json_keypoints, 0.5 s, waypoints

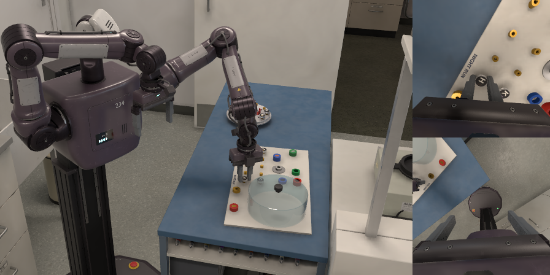R 305 37 1217, 0 0 -100, 0 -100 0, 110. L 396 368 907, 0 0 -100, 45 89 0, 24. Base. Camera 1333 -785 1952, -60 61 -51, 71 71 1
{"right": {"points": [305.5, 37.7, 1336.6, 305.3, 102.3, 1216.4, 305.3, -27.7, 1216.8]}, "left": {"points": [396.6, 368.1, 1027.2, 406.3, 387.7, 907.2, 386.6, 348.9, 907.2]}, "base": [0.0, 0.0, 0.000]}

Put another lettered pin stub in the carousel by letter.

{"right": {"points": [305.8, 37.3, 1336.6, 305.4, 102.0, 1216.4, 305.5, -28.0, 1216.7]}, "left": {"points": [383.5, 384.0, 1065.6, 388.2, 393.3, 945.6, 378.9, 375.1, 945.6]}, "base": [-0.1, 0.0, 0.000]}
